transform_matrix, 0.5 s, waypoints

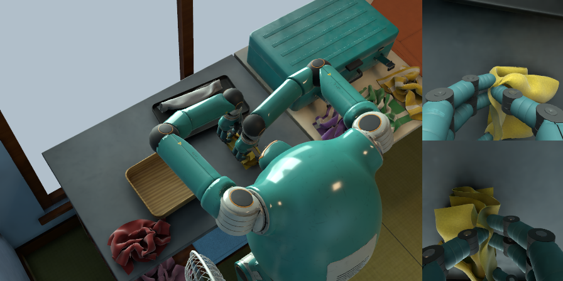R 326 -4 840, 14 1 -99, -4 100 1, 0, tips 0 -12 144, 12 2 146, -12 1 145. L 414 -3 842, 0 0 -100, 4 -100 0, 0, tips 0 6 143, 12 -5 146, -12 -6 146. Base. Camera -393 620 2466, 43 -29 -85, -53 -85 2
right matrix: -0.990 -0.043 0.138 0.326 -0.042 0.999 0.011 -0.004 -0.138 0.005 -0.990 0.840; gripper: 0.000; thumb: 0.000 -0.012 0.144; index: 0.012 0.002 0.146; middle: -0.012 0.001 0.145
left matrix: 0.999 0.036 0.005 0.414 0.036 -0.999 0.003 -0.003 0.005 -0.002 -1.000 0.842; gripper: 0.000; thumb: 0.000 0.006 0.143; index: 0.012 -0.005 0.146; middle: -0.012 -0.006 0.146
base: 0.000 0.000 0.000

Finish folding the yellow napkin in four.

right matrix: -0.989 -0.043 0.140 0.326 -0.041 0.999 0.013 -0.003 -0.140 0.007 -0.990 0.829; thumb: 0.000 0.010 0.133; index: 0.012 -0.017 0.136; middle: -0.012 -0.016 0.136
left matrix: 0.999 0.036 0.006 0.414 0.036 -0.999 0.003 -0.001 0.006 -0.003 -1.000 0.830; thumb: 0.000 -0.015 0.131; index: 0.012 0.014 0.136; middle: -0.012 0.012 0.136
